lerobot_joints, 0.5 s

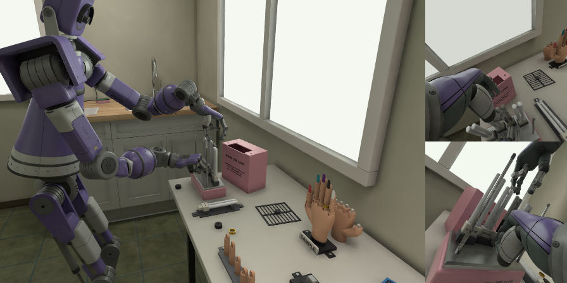R joints 26 -1 -54 71 -69 -63 98, 502 26 74, 65 -9 -76, 72 -24 65, 0, tips 21 44 80, 17 48 124, 6 44 74, -10 40 66. L joints 56 16 -47 98 19 -87 62, 536 11 239, 4 -22 -97, -99 -16 0, 40, tips 15 -19 124, 23 -75 125, 6 -74 125, -10 -40 66. Torso joints 525. Base. Camera 336 -1073 607, 16 93 -33, 99 -17 0
{"right_j1.pos": 26.4, "right_j2.pos": -1.4, "right_j3.pos": -54.1, "right_j4.pos": 71.2, "right_j5.pos": -68.6, "right_j6.pos": -63.4, "right_j7.pos": 98.4, "right_grip.pos": 0, "right_thumb_x.pos": 20.9, "right_thumb_y.pos": 44.0, "right_thumb_z.pos": 80.2, "right_index_x.pos": 17.3, "right_index_y.pos": 47.6, "right_index_z.pos": 124.5, "right_middle_x.pos": 6.0, "right_middle_y.pos": 43.6, "right_middle_z.pos": 74.4, "right_ring_x.pos": -10.3, "right_ring_y.pos": 39.9, "right_ring_z.pos": 66.3, "left_j1.pos": 56.3, "left_j2.pos": 15.8, "left_j3.pos": -46.6, "left_j4.pos": 97.7, "left_j5.pos": 18.9, "left_j6.pos": -87.2, "left_j7.pos": 61.9, "left_grip.pos": 42, "left_thumb_x.pos": 14.8, "left_thumb_y.pos": -19.2, "left_thumb_z.pos": 124.4, "left_index_x.pos": 23.5, "left_index_y.pos": -74.5, "left_index_z.pos": 125.3, "left_middle_x.pos": 6.2, "left_middle_y.pos": -74.0, "left_middle_z.pos": 125.0, "left_ring_x.pos": -10.0, "left_ring_y.pos": -40.4, "left_ring_z.pos": 66.0, "t1.pos": 524.7, "forward.pos": 0.0, "left.pos": 0.0, "turn_left.pos": 0.0}

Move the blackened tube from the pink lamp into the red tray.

{"right_j1.pos": 26.4, "right_j2.pos": -1.3, "right_j3.pos": -54.4, "right_j4.pos": 69.5, "right_j5.pos": -69.3, "right_j6.pos": -62.6, "right_j7.pos": 100.3, "right_grip.pos": 0, "right_thumb_x.pos": 21.3, "right_thumb_y.pos": 44.4, "right_thumb_z.pos": 80.8, "right_index_x.pos": 17.3, "right_index_y.pos": 47.7, "right_index_z.pos": 124.7, "right_middle_x.pos": 6.0, "right_middle_y.pos": 43.7, "right_middle_z.pos": 74.2, "right_ring_x.pos": -10.3, "right_ring_y.pos": 39.9, "right_ring_z.pos": 66.2, "left_j1.pos": 53.0, "left_j2.pos": 15.9, "left_j3.pos": -47.8, "left_j4.pos": 95.6, "left_j5.pos": 16.3, "left_j6.pos": -82.5, "left_j7.pos": 62.3, "left_grip.pos": 30, "left_thumb_x.pos": 14.9, "left_thumb_y.pos": -26.3, "left_thumb_z.pos": 124.4, "left_index_x.pos": 23.5, "left_index_y.pos": -68.0, "left_index_z.pos": 125.3, "left_middle_x.pos": 6.2, "left_middle_y.pos": -68.6, "left_middle_z.pos": 125.0, "left_ring_x.pos": -9.7, "left_ring_y.pos": -40.4, "left_ring_z.pos": 66.2, "t1.pos": 524.7, "forward.pos": 0.0, "left.pos": 0.1, "turn_left.pos": 0.0}
